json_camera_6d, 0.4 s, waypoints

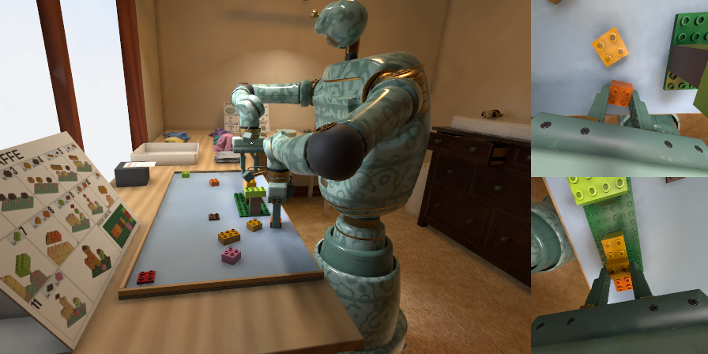R -54 -14 941, -3 96 29, -98 3 -21, 30. L 31 123 793, -3 95 30, 7 -29 95, 30. Base. Camera 377, 3 -95 -30
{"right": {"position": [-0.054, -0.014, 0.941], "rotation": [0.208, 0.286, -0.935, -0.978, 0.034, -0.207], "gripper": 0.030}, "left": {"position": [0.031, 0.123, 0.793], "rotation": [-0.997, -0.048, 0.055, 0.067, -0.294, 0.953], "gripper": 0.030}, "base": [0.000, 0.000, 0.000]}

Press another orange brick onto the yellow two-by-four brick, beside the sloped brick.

{"right": {"position": [-0.055, -0.013, 0.942], "rotation": [0.208, 0.288, -0.935, -0.978, 0.037, -0.206], "gripper": 0.048}, "left": {"position": [0.031, 0.122, 0.792], "rotation": [-0.997, -0.050, 0.055, 0.067, -0.295, 0.953], "gripper": 0.021}, "base": [0.000, 0.000, 0.000]}
